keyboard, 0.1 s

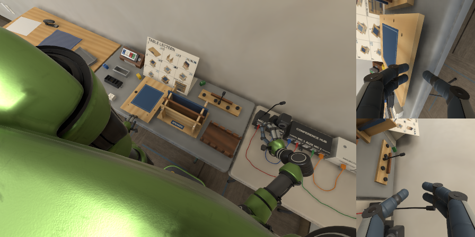R 456 750 287, -16 18 97, 10 -98 19, 26, tips 0 -22 146, 12 21 146, -12 20 146. L -309 991 435, 26 59 77, -19 81 -56, 26, tips 0 22 145, 12 -21 147, -12 -21 147. Base. Camera 1765, 0 91 41, 100 0 0

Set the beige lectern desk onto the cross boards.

L> x1
